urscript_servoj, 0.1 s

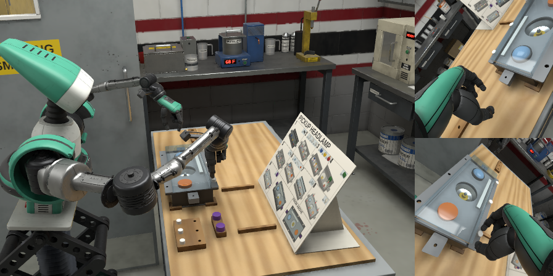R joints 101 40 -80 84 114 -76 -44, 541 -83 127, -1 -3 -100, 4 100 -3, 13, tips 14 27 124, 16 67 125, 6 43 69, -10 41 61, -21 39 55. L joints 76 94 -53 122 99 -63 0, 450 319 136, 1 0 -100, -87 49 -1, 22, tips 15 -21 124, 15 -73 125, 6 -43 74, -10 -40 66, -21 -39 59. Torso joints 208. Base. Camera 348 -1269 773, 14 91 -40, 99 -17 -3
servoj([1.7568, 0.6957, -1.3880, 1.4657, 1.9918, -1.3180, -0.7693]) # right
rq_move(220) # right
set_thumb([0.014, 0.027, 0.124]) # right
set_index([0.016, 0.067, 0.125]) # right
set_middle([0.006, 0.043, 0.069]) # right
set_ring([-0.010, 0.041, 0.061]) # right
set_little([-0.021, 0.039, 0.055]) # right
servoj([1.3212, 1.6406, -0.9234, 2.1263, 1.7204, -1.0948, -0.0065]) # left
rq_move(197) # left
set_thumb([0.015, -0.021, 0.124]) # left
set_index([0.015, -0.073, 0.125]) # left
set_middle([0.006, -0.043, 0.074]) # left
set_ring([-0.010, -0.040, 0.066]) # left
set_little([-0.021, -0.039, 0.059]) # left
set_torso([0.208])
set_base([0.000, 0.000, 0.0000])

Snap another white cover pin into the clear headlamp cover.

servoj([1.7412, 0.8688, -1.3579, 1.6069, 2.0261, -1.3440, -0.7909]) # right
set_thumb([0.015, 0.027, 0.124]) # right
set_index([0.015, 0.066, 0.125]) # right
set_middle([0.006, 0.044, 0.071]) # right
set_ring([-0.010, 0.041, 0.064]) # right
set_little([-0.021, 0.039, 0.057]) # right
servoj([1.3205, 1.6401, -0.9241, 2.1264, 1.7191, -1.0942, -0.0061]) # left
set_little([-0.021, -0.039, 0.060]) # left
